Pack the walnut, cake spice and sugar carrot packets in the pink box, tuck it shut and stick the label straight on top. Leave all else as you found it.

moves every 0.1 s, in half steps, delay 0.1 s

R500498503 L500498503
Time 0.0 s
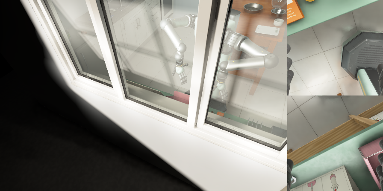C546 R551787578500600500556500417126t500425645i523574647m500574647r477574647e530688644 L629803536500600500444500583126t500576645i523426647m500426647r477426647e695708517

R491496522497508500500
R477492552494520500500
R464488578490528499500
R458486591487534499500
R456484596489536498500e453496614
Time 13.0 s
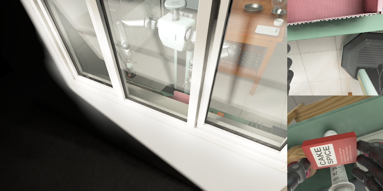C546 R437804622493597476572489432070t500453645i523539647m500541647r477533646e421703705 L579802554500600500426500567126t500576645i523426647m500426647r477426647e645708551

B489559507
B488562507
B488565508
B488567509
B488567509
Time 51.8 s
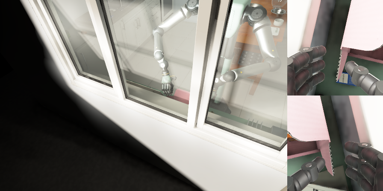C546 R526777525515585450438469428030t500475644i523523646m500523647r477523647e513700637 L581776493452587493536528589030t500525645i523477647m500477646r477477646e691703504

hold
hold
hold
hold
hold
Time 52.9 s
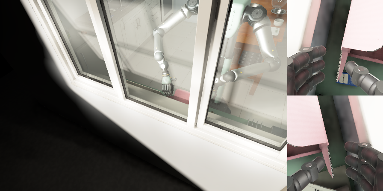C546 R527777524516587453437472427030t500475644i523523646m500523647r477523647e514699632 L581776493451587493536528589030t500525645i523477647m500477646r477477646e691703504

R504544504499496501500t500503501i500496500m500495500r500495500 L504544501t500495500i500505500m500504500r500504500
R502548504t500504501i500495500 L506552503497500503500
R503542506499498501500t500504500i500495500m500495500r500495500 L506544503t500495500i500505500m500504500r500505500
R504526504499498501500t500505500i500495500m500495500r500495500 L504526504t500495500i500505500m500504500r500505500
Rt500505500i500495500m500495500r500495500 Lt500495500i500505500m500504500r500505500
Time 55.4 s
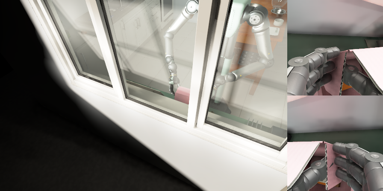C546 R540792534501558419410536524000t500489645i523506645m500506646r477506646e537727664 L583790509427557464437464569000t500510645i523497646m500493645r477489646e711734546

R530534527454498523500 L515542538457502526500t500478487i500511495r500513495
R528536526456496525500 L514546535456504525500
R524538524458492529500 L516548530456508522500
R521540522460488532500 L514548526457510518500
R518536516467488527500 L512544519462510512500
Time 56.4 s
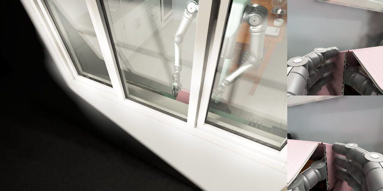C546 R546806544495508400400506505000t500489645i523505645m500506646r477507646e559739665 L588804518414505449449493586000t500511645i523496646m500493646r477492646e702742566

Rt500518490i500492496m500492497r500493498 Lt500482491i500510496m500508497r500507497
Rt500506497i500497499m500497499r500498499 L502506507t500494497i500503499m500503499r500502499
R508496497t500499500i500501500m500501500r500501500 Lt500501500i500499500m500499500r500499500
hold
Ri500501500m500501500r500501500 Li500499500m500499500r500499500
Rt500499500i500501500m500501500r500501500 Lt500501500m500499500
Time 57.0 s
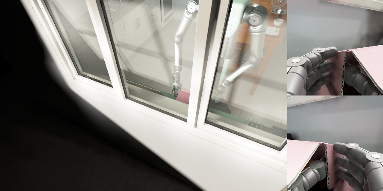C546 R546806544496508400400507504003t500487646i523507645m500508646r477509646e559739665 L589804519414506450449493586004t500513645i523494646m500491646r477490647e702742566

Rt500497500i500503500m500502500r500502500 L500502503500502497500t500503500i500498500m500497500r500498500
R507496504t500493500i500508501m500508500r500507500 L503502508t500507499i500491500m500493500r500493499
R521496527t500491500i500513501m500513500r500512500 L517502532t500509499i500487499m500489500r500489499e517498505
R538498556t500490499i500515501m500515499r500515499 L534500558t500510499i500485499m500489500r500489500
R548498578t500489500i500513501m500513500r500514500e511488559 L549498577t500507500i500490501r500493501
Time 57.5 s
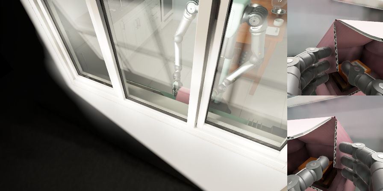C546 R549806548497508400400507503020t500480646i523517646m500518646r477518647e559738667 L591805523413508451450493586019t500520645i523484646m500483646r477482646e704742566

R551494584500500503500t500488499i500511500m500510500r500511500e509482562 L552496582497502497500t500504500i500495501
R547480561508500512500t500488499i500511500m500510500r500509500 L541496559491506486500i500499501
R543464533520498523500t500491499i500509500m500508500r500507500 L530498527485510475500
R533448503530496533500t500494500 L517496491479514467500
R529440483534494537500 L506496470475518462500
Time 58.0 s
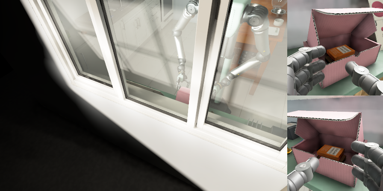C546 R561801563496518402400494503051t500465645i523534646m500534646r477534646e558732684 L602805538412516454455507589030t500525645i523477647m500477646r477477647e716738570

R527438473537492536500 L502496459474522457500
R525438469537490536500 L502496453475524459500
R527438465537486536500 L497498446475526462500e510466412
R526440459539482535500 L493500439474528463500
R523440451539480535500e470510441 L485506430474530463500
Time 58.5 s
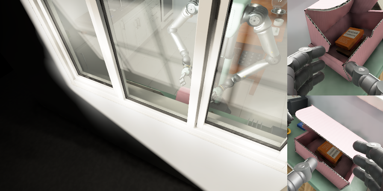C546 R569785555494548413409462485054t500463645i523535646m500535646r477535646e548725687 L601805525414539467484541590030t500525645i523477647m500477646r477477647e723730550

R523446442537480531500 L477512430478532464500
R522452434537478528500 L473514432480534466500
R519458428538476526500 L469516442480534468500
R515468427534478525500e541546381 L472516456482532473500
R509476427531478523500e590560380 L474512466483532474500
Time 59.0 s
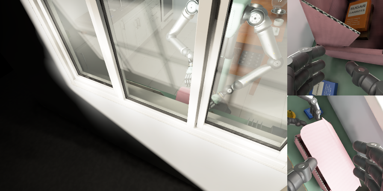C546 R574772538493573432428449453054t500463645i523535646m500535646r477535646e543731664 L595810508421559481525558577030t500525645i523477647m500477646r477477647e715723530

R508486432531480517500e613554376 L478510474486530477500
R507494442528482514500 L481508480488526481500
R508500453522482512500 L485506484489522485500
R506500476513488506500 L493502493495512490500
hold
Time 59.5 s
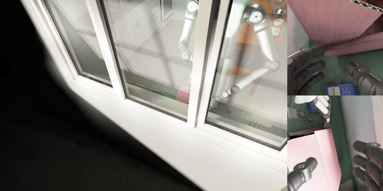C546 R576770521492586449446453430054t500463645i523535646m500535646r477535646e566741634 L590813502430571491553560560030t500525645i523477647m500477646r477477647e704720520

hold
L499498504
hold
hold
R499500501 L497498503
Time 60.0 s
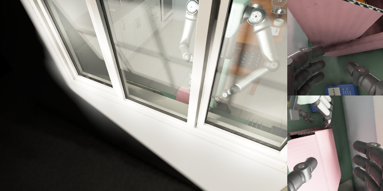C546 R576770522492586450446454429054t500463645i523535646m500535646r477535646e569741632 L590813502430571492553559560030t500525645i523477647m500477646r477477647e703720520

R497500503 L497498503
hold
hold
hold
R505510510 L500512508
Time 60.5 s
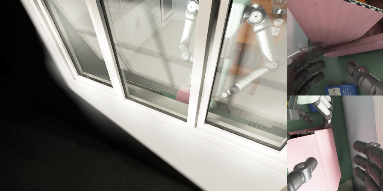C546 R576770521492586450446454429054t500463645i523535646m500535646r477535646e568741632 L589813502430571492553559560030t500525645i523477647m500477646r477477647e703720520

R511524518 L501524514500496500500
R512530522500498500500 L502526515
R511528521 L503518508
R514528521499496499500 L503514506
R511530518 Li500504500
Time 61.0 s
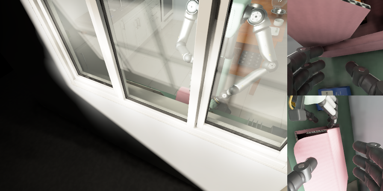C546 R579777526492586450447454429054t500463645i523535646m500535646r477535646e562740636 L590817504429570490551560561030t500525645i523473647m500477646r477477647e702722522

R508532518501498499500 Li500506500
R506532517 Li500507500
R508534515501500499500 Li500507500
R506536511504500498500e486494501 Li500508500
R502534504504498498500 Li500508500
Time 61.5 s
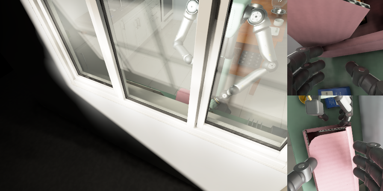C546 R581786530493587451448456427054t500463645i523535646m500535646r477535646e555738641 L590817504429570490551561561030t500525645i523473647m500477646r477477647e702723522

R499536499506498497500 Li500509500
R495538493504498496500 Li500509499
R492538485504498496500r500504502 Li500511498
R490534478504498496500 Li500513498
R490530472505498494500r500508503 Li500514497
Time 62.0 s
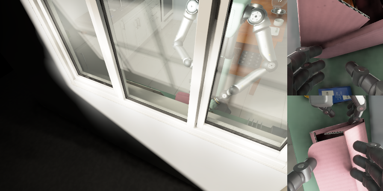C546 R580795529495589455447459425055t500463645i523535646m500535646r477529644e555738639 L589817503429570490551560561030t500525645i523472648m500477646r477477647e702723522

R489522468504496496500r500511503 Li500515497
R489516468503496497500r500514504 Li500516496
R495510479r500516504 Li500517496
R497504492r500508501 Li500516496
Rr500498499 Li500516496
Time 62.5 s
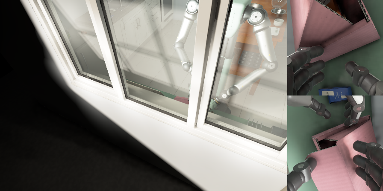C546 R577800523498591458447463423055t500462645i523535646m500535646r477541648e557737632 L589817503429570490551560562030t500525645i523474647m500477646r477477647e702723522

Rr500495498 Li500516496
Rr500495499
Li500515496
Li500515496
R499498504
Rt500501500 Li500515496
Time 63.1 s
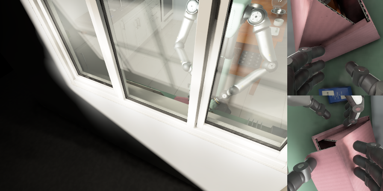C546 R577800523498591458448463423055t500462645i523535646m500535646r477536647e557737632 L589817503429570490551560562030t500525645i523476647m500477646r477477647e702723522

hold
Li500515496
hold
L505502510i500515496
L507486507
R499498501 L516474503
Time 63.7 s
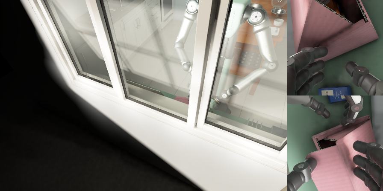C546 R577800523498591458448463423054t500463645i523535646m500535646r477536647e557737632 L590817504430570490551560562030t500525645i523484645m500477646r477477647e702722522

L528470496i500498501e528476485
R500498494 L538478497i500489503
R498496479 L538484497i500488503
R497492468500502503500 L530490500
R497492465499502504500 Li500496501
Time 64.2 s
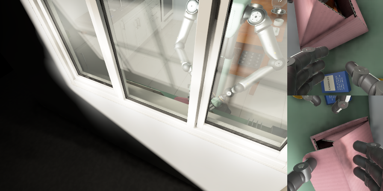C546 R577799520498591458447463423054t500463645i523535646m500535646r477536647e557737630 L598811503430571490552559561030t500525645i523480646m500477646r477477647e710717520

R495492463499502504500
R493494466499502504500
R493492466497502503500 Li500499500
R494492468497502503500 L500498503
R491490468499502504500
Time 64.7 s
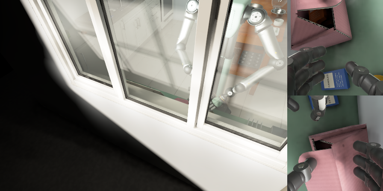C546 R575798509494590457447460425054t500463645i523535646m500535646r477536647e559735621 L599811503430571491552559561030t500525645i523477647m500477646r477477647e712716520

R487492469499502504500
R489492476
R494496492499500501500
hold
hold
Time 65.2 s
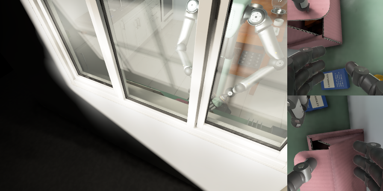C546 R573796503491590457448459426054t500463645i523535646m500535646r477536647e559732614 L599811503430571491552559561030t500525645i523477647m500477646r477477647e712716520

hold
hold
hold
L501498501
hold
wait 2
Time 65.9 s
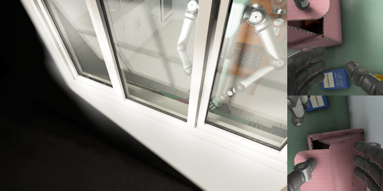C546 R573796503491590457448459426054t500463645i523535646m500535646r477536647e559732614 L599811503430571491552559561030t500525645i523477647m500477646r477477647e712716520

R496484499499502501500e493494493 L500498503
R493470496497504503500
R491464495496506502500
R490464496t500499500
R486460498499502501500
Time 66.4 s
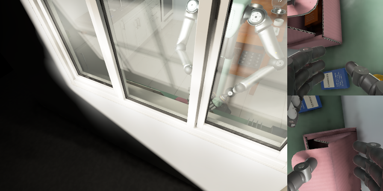C546 R572791502489589455446457428054t500463645i523535646m500535646r477536647e558732614 L599811503430571491552559561030t500525645i523477647m500477646r477477647e712716520

R485460502497502503500
R482468516
R480476534497500500500
R479482541497500500500
R482486541497500503500
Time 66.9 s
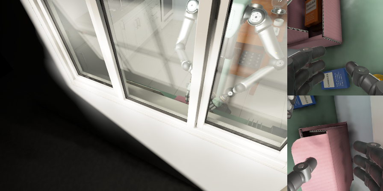C546 R567782506487588453446454429054t500463645i523535646m500535646r477536647e557733618 L599811503430571491552559561030t500525645i523477647m500477646r477477647e712716520

R490492526
hold
hold
hold
hold
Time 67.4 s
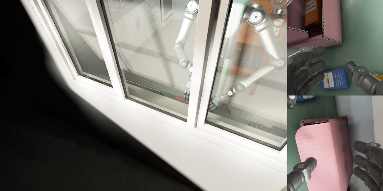C546 R565781510486587453446453430055t500463645i523535646m500535646r477536647e556734623 L599811503430571491552559561030t500525645i523477647m500477646r477477647e712716520

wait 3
R500498503
hold
hold
R503512506
R506528508
R503534508
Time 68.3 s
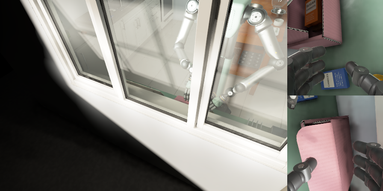C546 R566783510486587453446453430055t500463645i523535646m500535646r477536647e555734623 L599811503430571491552559561030t500525645i523477647m500477646r477477647e712716520

R502534507
R497532503500496500500e486492498
R493530496499494499500e485490492
R490530491496498502500
R489528488493500505500
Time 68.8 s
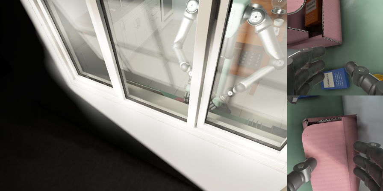C546 R565792510487587452448453429055t500463645i523535646m500535646r477536647e552733624 L599811503430571490552559561030t500525645i523477647m500477646r477477647e712716520

R488526486493500505500
R487524485492500503500t500501500
R491514489
hold
R499498501499500501500
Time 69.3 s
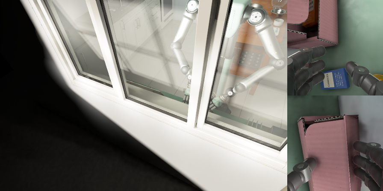C546 R563798506485584448449448431055t500462645i523535646m500535646r477536647e550731622 L599811503430571490552559561030t500525645i523477647m500477646r477477647e712716520

hold
hold
R491506492497508500500
R484512482496514502500
R483516480499510501500t500502500
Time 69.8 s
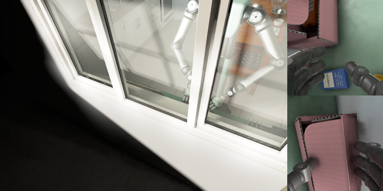C546 R561799505482583448447447434055t500462645i523535646m500535646r477536647e550731621 L599811503430571490552559561030t500525645i523477647m500477646r477477647e712716520

R485516481503504497500
R491522489511498491500
R499528499521496486500
R505524513528496485500
R513516525528496485500
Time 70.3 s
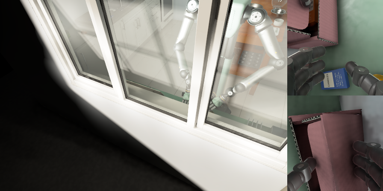C546 R559805502488590457443458429055t500462645i523535646m500535646r477538647e555730613 L599811503430571490552559561030t500525645i523477647m500477646r477477647e712716520

R517510535528496487500t500503500r500497500
R519506542525496490500i500499500r500496500
R519504542524496492500t500506499i500497500m500497500
R515510540522498493500e514492475
R507518531517498496500
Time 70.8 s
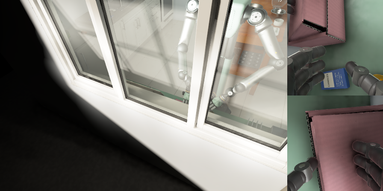C546 R564807511497598478443480420053t500465645i523534647m500536646r477541647e561729607 L599811503430571490552559561030t500525645i523477647m500477646r477477647e712716520

R497526524513500501500i500498500m500496500r500494500
R491528519507500504500t500501500m500497500
R490528517504500504500r500495500
R491520513t500501500i500501500m500499500
Rt500499500i500501500
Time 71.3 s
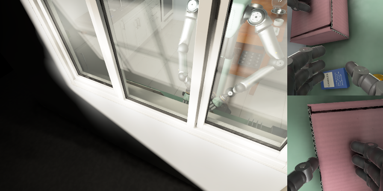C546 R563812515495599485444485419050t500466644i523532647m500533646r477539647e561728605 L600811503430571490552559561030t500525645i523477647m500477646r477477647e712716520

hold
Rr500497500
R496508510 L503498500496500502500t500499500i500501500m500501500r500501500
R504508520503500500500m500501500 L528500487486496509500t500498499r500502499
R513508531 L558502475474490517500t500499500r500501500
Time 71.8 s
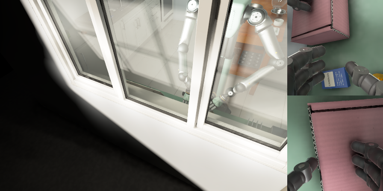C546 R563812515495599485444485419051t500464644i523532647m500533646r477539647e561728605 L600811502429570488551562560029t500525645i523477647m500478646r477477647e713716520

R520506534501498499500t500499500i500503500m500502500 L580502465464486522500t500498500i500501500r500501500
R523502531r500495500 L589502462460484526500t500495499i500503499m500501500r500503499
R523502531501496499500r500494500 L593506457456482528500t500500501i500500501m500500501r500500501e525524550
R521502530 L590508457455482526500i500499500r500499500
R517502529501496499500r500495499 L588510456454480523500
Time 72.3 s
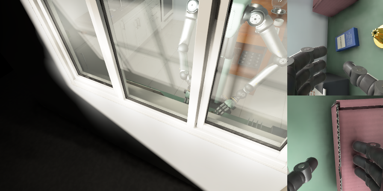C546 R569813523495599486446486417053t500464644i523535647m500535646r477537647e562732612 L622812491421544458528587540026t500522645i523479647m500478647r477479647e724718530

R518502530 L587512458456478522500t500501500
R520500532500498500500r500496500 L573512464464480519500
R520500529499498499500 L557510476474484514500
R511500518r500501500 L529504489485490508500
Rr500502500
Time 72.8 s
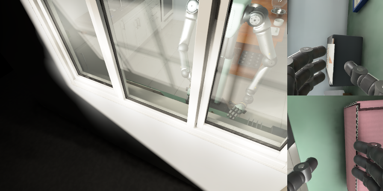C546 R573813529496599486447485416055t500464644i523536647m500536646r477533646e564736619 L641815480424515437508599513028t500523645i523478646m500478647r477478646e716733547

Rr500503500 L500500500
hold
R499496501t500497501i500501500m500500501r500503501
R494478497t500494501i500505500m500505501r500506500
R484462488503498500500t500491500i500508500m500509500r500508500
